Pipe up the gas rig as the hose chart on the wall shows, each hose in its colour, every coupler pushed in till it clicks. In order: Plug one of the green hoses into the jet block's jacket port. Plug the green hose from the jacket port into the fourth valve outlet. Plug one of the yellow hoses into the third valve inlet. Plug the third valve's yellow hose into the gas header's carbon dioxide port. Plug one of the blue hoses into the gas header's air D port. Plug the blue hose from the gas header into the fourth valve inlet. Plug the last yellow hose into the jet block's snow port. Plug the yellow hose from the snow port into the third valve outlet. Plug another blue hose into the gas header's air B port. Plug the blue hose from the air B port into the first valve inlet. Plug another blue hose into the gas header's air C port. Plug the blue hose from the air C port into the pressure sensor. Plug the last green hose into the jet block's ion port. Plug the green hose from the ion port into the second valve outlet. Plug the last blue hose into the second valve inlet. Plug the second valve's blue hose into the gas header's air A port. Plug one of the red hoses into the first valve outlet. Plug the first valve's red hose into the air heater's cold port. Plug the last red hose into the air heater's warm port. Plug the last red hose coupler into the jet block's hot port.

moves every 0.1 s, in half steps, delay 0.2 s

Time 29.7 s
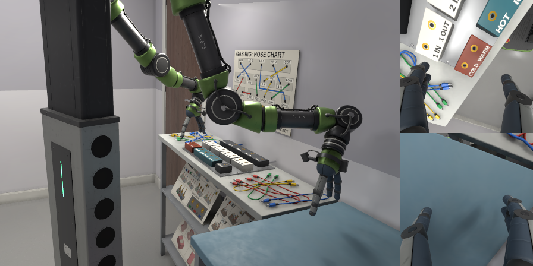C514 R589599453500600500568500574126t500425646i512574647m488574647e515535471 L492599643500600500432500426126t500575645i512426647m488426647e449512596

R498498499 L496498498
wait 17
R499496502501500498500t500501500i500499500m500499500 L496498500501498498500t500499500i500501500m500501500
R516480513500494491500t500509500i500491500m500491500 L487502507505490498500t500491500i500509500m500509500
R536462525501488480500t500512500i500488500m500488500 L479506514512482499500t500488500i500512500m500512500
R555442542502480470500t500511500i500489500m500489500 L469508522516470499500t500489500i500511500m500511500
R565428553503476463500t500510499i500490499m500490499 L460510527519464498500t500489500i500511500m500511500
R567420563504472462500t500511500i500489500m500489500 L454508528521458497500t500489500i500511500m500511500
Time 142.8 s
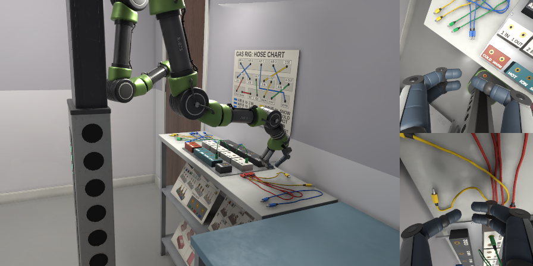C514 R577609552494599515408500462016t500483629i512516630m488516631e490537496 L475569642488595528578527443016t500517629i512484631m488484631e414539574

hold
hold
R509508509496504500500
R519522521491506500500
R528538532485512499500
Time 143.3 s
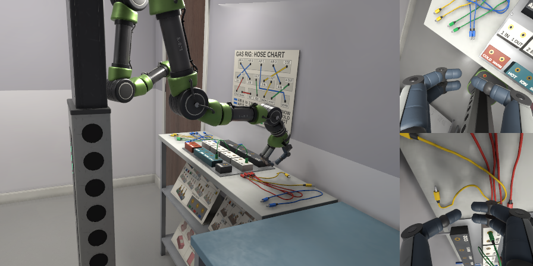C514 R577608553494599515408500462016t500483629i512516630m488516631e490537496 L475569642488595528578527443016t500517629i512484631m488484631e414539574

R531552536480516499500
R527560532477518497500
R518560523477516497500
R507546513483512498500
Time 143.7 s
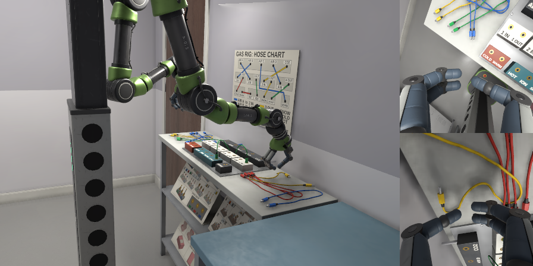C514 R582616558494600505405496469016t500483629i512516630m488516631e499534504 L475569642488595528578527443016t500517629i512484631m488484631e414539574

R500530504
R492514494497502501500
R481506484500500504500
R470502471497498510500
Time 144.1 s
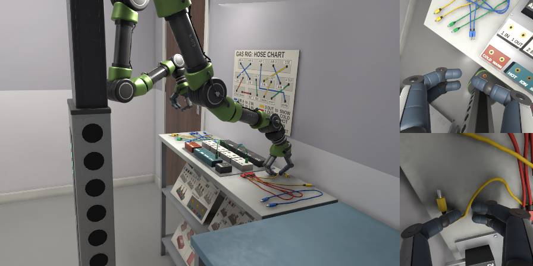C514 R583622559495600498403495475015t500483629i512516630m488516631e504530510 L475569642488595528578527443016t500517629i512484631m488484631e414539574

R462502465495498513500t500499501
R457500458495498515500
R453500456496498516500
R453500456496498516500
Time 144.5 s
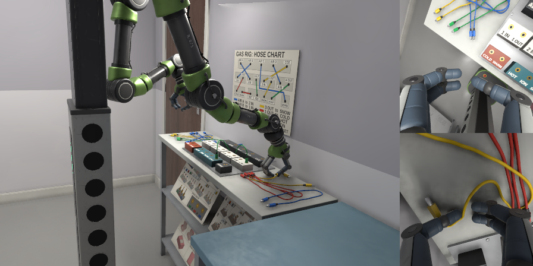C514 R579622556491600497404490474015t500484629i512516630m488516631e502532508 L475569642488595528578527443016t500517629i512484631m488484631e414539574

R457500460497498514500
R468502470496498512500t500498501
R479500480
R491496491
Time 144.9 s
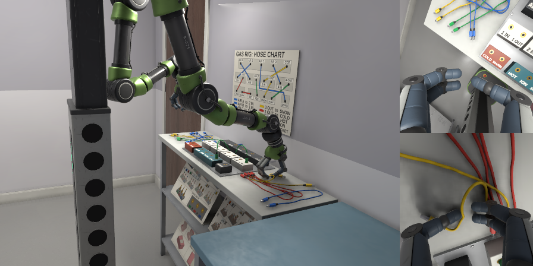C514 R572622549483598495405482473015t500484629i512516630m488516631e497534503 L475569642488595528578527443016t500517629i512484631m488484631e414539574

R497490496499500502500
R504476500503504495500t500499501
R508458502505508487500
R506438501506512476500t500501500
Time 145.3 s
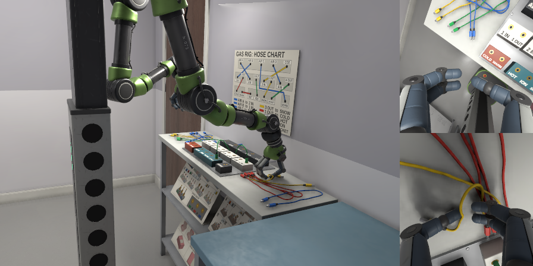C514 R571621548481598494406480473017t500482630i512516630m488516631e496535502 L475569642488595528578527443016t500517629i512484631m488484631e414539574

R505428498506514471500
R501442498506512476500
R501466498
hold
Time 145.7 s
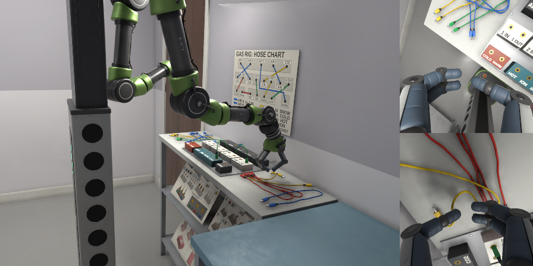C514 R573610548495600498402495480016t500483630i512516630m488516631e488537498 L475569642488595528578527443016t500517629i512484631m488484631e414539574

hold
hold
hold
hold
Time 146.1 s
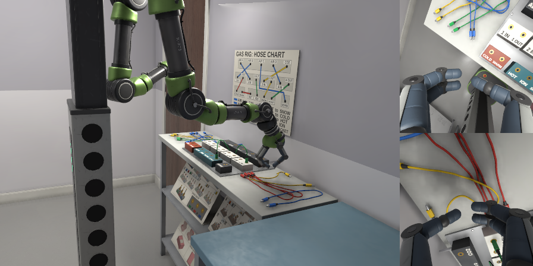C514 R573609548497600499402497481016t500483630i512516630m488516631e487538497 L475569642488595528578527443016t500517629i512484631m488484631e414539574

hold
R502468496502506501500
R509440496505516503500
R519426489511532505500
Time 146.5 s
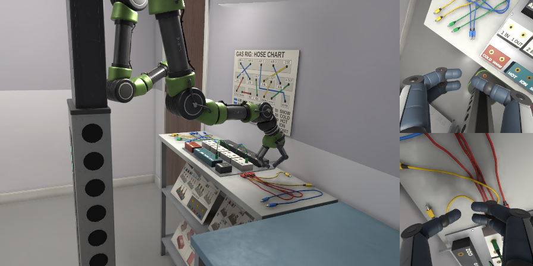C514 R573609548497600499402497481016t500483630i512516630m488516631e487538497 L475569642488595528578527443016t500517629i512484631m488484631e414539574

R526432484515546510500
R531450482518556509500
R534464481520562510500
R534478481519562507500
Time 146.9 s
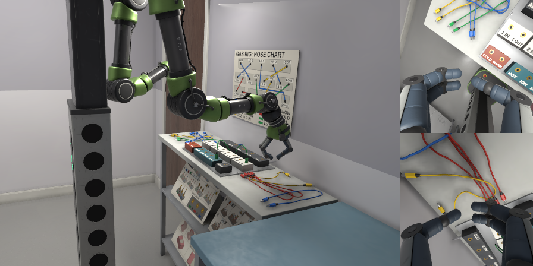C514 R576598547494600506400494499016t500483630i512516630m488516631e488538497 L475569642488595528578527443016t500517629i512484631m488484631e414539574

R535484480520564506500
R532490481519564503500
R532492481517564502500
R531494482516564499500
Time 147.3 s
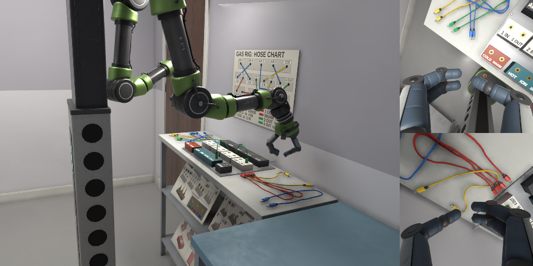C514 R583594544495598521408487537016t500483630i512516630m488516631e493536498 L475569642488595528578527443016t500517629i512484631m488484631e414539574

R531494482515564497500
R530496481514564494500
R530498481515564492500
R529500483513564491500
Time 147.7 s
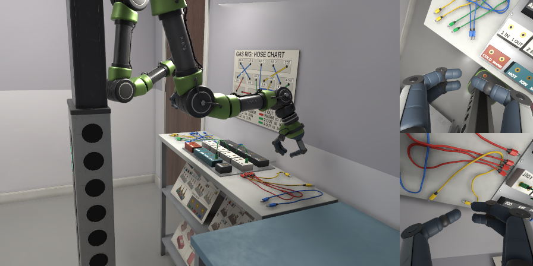C514 R588594542504596529424484563016t500483630i512516630m488516631e495536498 L475569642488595528578527443016t500517629i512484631m488484631e414539574

R531502484513564488500
R529504483513562488500
R529506483512562486500
R529510483511562483500
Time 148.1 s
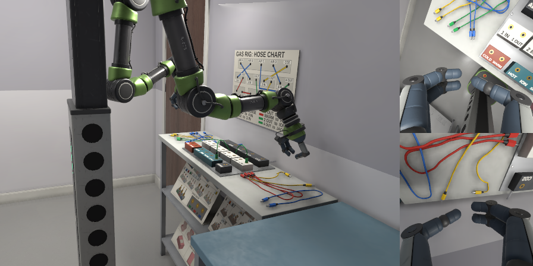C514 R594594539522592532454481587016t500483630i512516630m488516631e496536498 L475569642488595528578527443016t500517629i512484631m488484631e414539574

R530514486510564480500
R530520486509562478500
R530524486509562478500
R528534485508562475500
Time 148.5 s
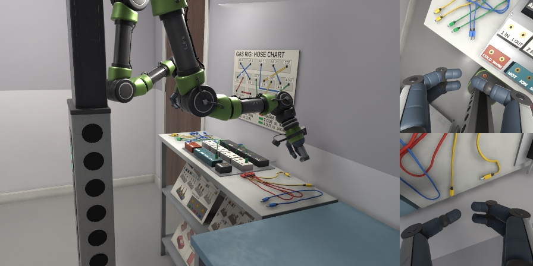C514 R599596536540588527481479596016t500483630i512516630m488516631e496535499 L475569642488595528578527443016t500517629i512484631m488484631e414539574

R529544488506560474500
R529564488506558471500
R528578489504554471500
R521582490503542477500
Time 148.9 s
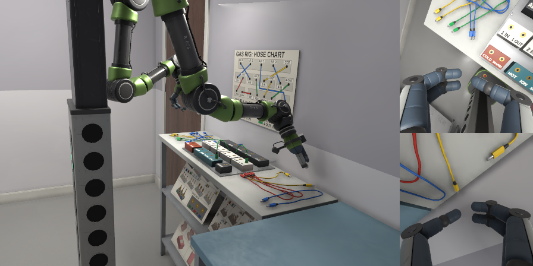C514 R605603534561579512515474595016t500483630i512516630m488516631e501533503 L475569642488595528578527443016t500517629i512484631m488484631e414539574

R512572495504528484500
R505546496
hold
R497506496
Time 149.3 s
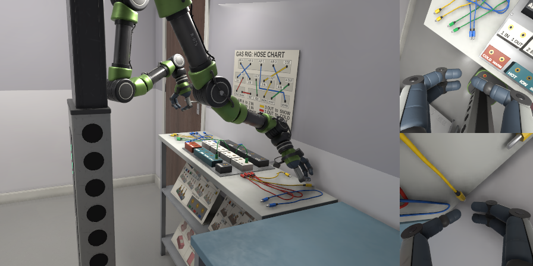C514 R608614533570571500530470591016t500483630i512516630m488516631e508529508 L475569642488595528578527443016t500517629i512484631m488484631e414539574

hold
hold
hold
hold
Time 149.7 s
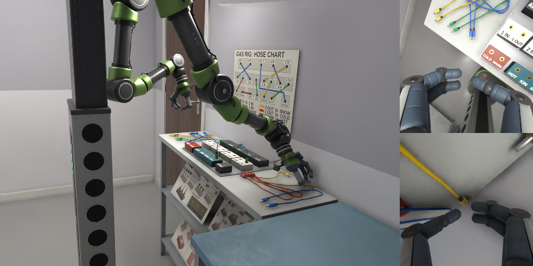C514 R608616532570571500531470590016t500483630i512516630m488516631e510528510 L475569642488595528578527443016t500517629i512484631m488484631e414539574

R500506500
R499514497
R499520497
R501520498
R501514498
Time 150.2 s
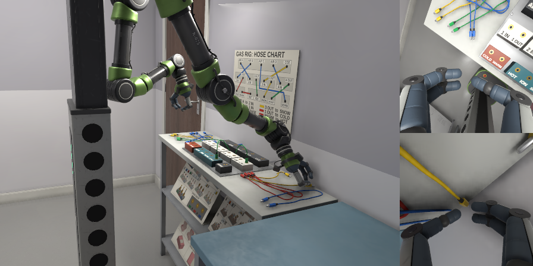C514 R608617532570571500531470590016t500483630i512516630m488516631e511527510 L475569642488595528578527443016t500517629i512484631m488484631e414539574

R498508499
hold
hold
hold
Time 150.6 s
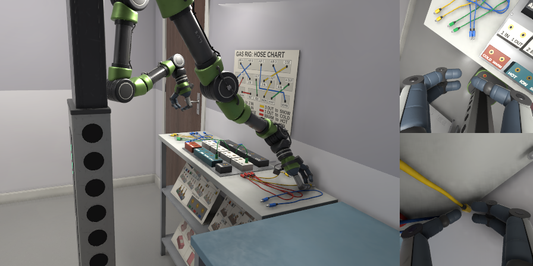C514 R609620532570571500531470590015t500483629i512516630m488516631e514525512 L475569642488595528578527443016t500517629i512484631m488484631e414539574

Rt500505500i500495500m500495500
R498502499
R498504499t500505500m500495500
R498504499t500505500i500495500m500495500
Rt500499500i500500501m500495500
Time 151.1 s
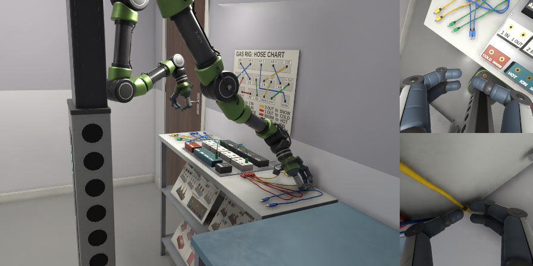C514 R609621532570571500531470590008t500487629i512513630m488512631e514525512 L475569642488595528578527443016t500517629i512484631m488484631e414539574

Rt500499500m500495500
Rt500501499m500498499
Rt500504499i500498500
Rt500506497i500497499m500499498
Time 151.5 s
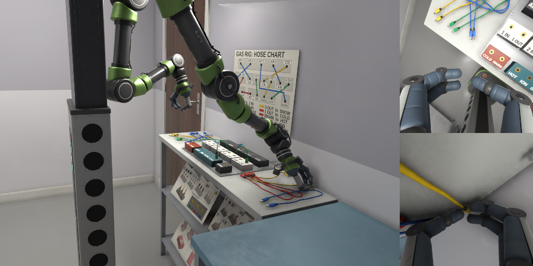C514 R609621532570571500531469590005t500488630i512512630m488507631e515524512 L475569642488595528578527443016t500517629i512484631m488484631e414538574

Ri500496499
hold
R496502498
R496494498t500503499m500499500
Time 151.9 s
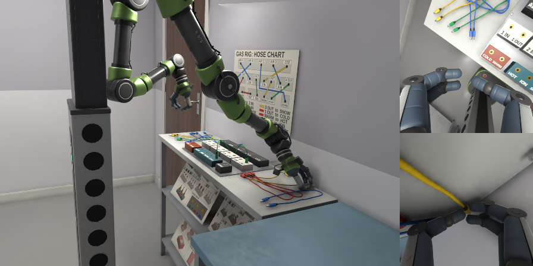C514 R609621532570571500531469590002t500490628i512513630m488506629e515524512 L475569642488595528578527443016t500517629i512484631m488484631e414539574

R496486498
R498474499
R498466499t500501500m500501501
R498472499t500500501i500496498m500502501
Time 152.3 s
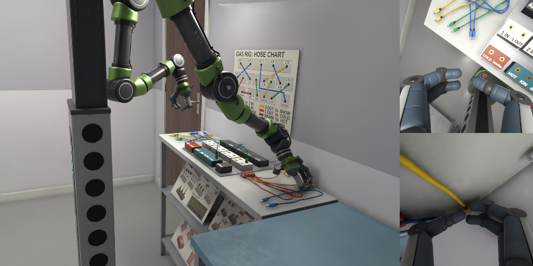C514 R609619532570571500531470590001t500491629i512513631m488505629e513526511 L475569642488595528578527443016t500517629i512484631m488484631e414539574

hold
Rt500501500
hold
R499498497
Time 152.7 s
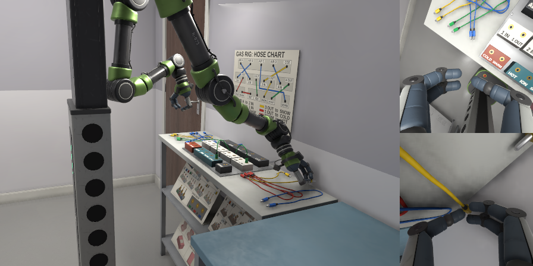C514 R608616532570571500531470590003t500490630i512513631m488507630e510528510 L475569642488595528578527443016t500517629i512484631m488484631e414539574

hold
hold
hold
R491474500504502500500t500502499m500499500
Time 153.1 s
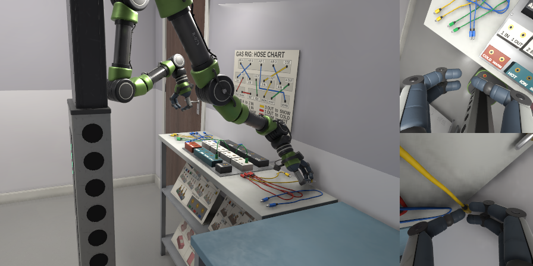C514 R609616532570571500531470590003t500490630i512513631m488507630e510528509 L475569642488595528578527443016t500517629i512484631m488484631e414539574

R480448503512506499500t500505497i500494497m500497499
R459418506524512501500t500508494i500491495m500495497
R437402508539518502500t500509494i500490494m500495497
R418398512550522503500t500509494i500489493m500495497
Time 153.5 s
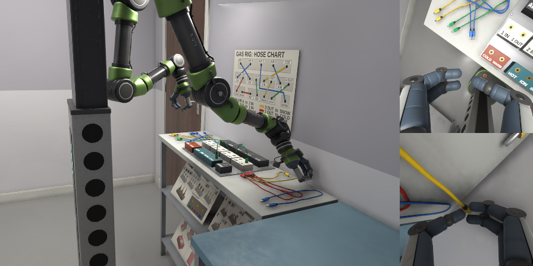C514 R606610533570571502533465588000t500491629i512513631m488505629e504532506 L475569642488595528578527443016t500517629i512484631m488484631e414539574

R407400515557526507500t500509494i500487492m500495497
R401404517559528508500t500510493i500485490m500495496
R398408520560528510500t500512492i500484489m500494496
R394416522557528511500t500513491i500482488m500494496
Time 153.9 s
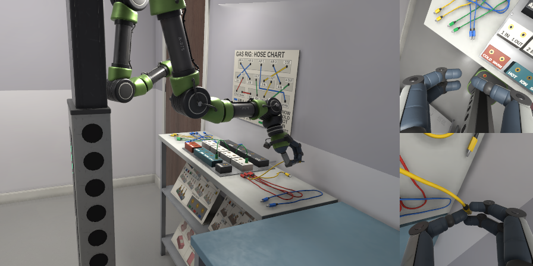C514 R592593535569571513546443568000t500493627i512513631m488501627e488538496 L475569642488595528578527443016t500517629i512484631m488484631e414539574

R392420528554528514500
R389426533549526514500t500514491i500481487m500493496
R385434540543524513500
R383444548536520514500
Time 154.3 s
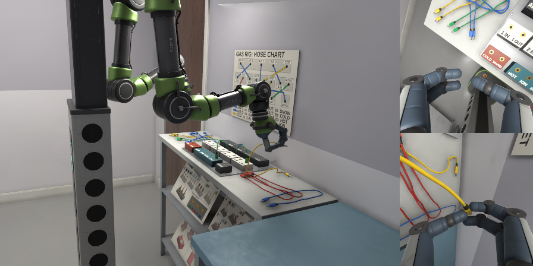C514 R577581539568570522557431544000t500493627i512513631m488500626e478539490 L475569642488595528578527443016t500517629i512484631m488484631e414539574

R382454555529518513500
R383466562526514511500
R384478569522512509500
R386488574521512511500t500513492i500480486
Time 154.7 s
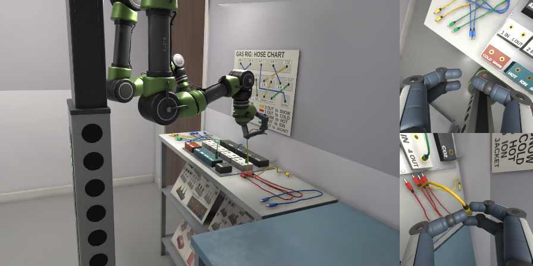C514 R558572547566570528566428522000t500493627i512513631m488499626e468540484 L475569642488595528578527443016t500517629i512484631m488484631e414539574

R386496579521512511500
R388506582522514514500
R392512584526514515500
R397520587529512522500
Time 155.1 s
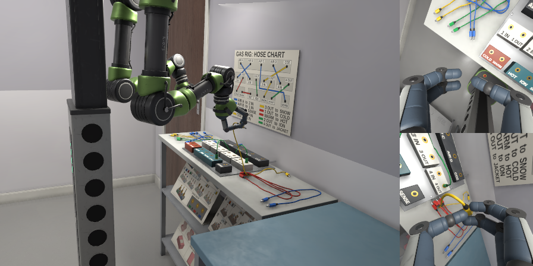C514 R540570559565569532571430509000t500493627i512513631m488499627e464539478 L475569642488595528578527443016t500517629i512484631m488484631e415539574

R403524590534510531500
R413530591539510538500
R429532587543514544500t500513493i500479485
R454538582545522543500
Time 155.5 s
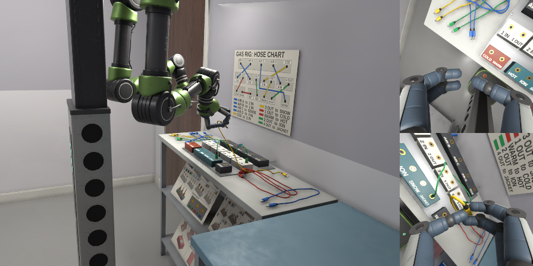C514 R522574575557572540581442491000t500493627i512513631m488499627e466539476 L475569642488595528578527443016t500517629i512484631m488484631e415539574

R481540573544532541500
R512540560542540537500
R535542549539544538500
R550546539537542541500i500478483m500493495
